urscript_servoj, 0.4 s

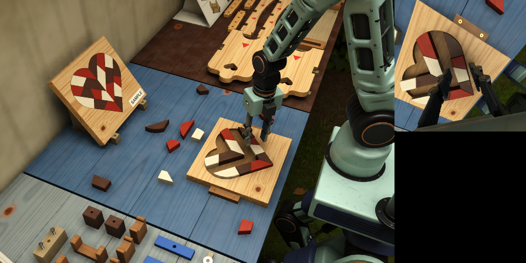R joints -19 16 -35 144 23 25 9, 306 -66 870, 1 1 -100, -70 -71 -1, 44. Torso joints 341. Base. Camera 138 769 1735, 28 -64 -71, -91 -41 1
servoj([-0.3331, 0.2721, -0.6114, 2.5110, 0.3976, 0.4332, 0.1552])
rq_move(173)
set_torso([0.341])
set_base([0.000, 0.000, 0.0000])

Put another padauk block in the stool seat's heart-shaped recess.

servoj([-0.2861, 0.3077, -0.5651, 2.5147, 0.4539, 0.3995, 0.0991])
set_base([0.000, 0.000, 0.0001])
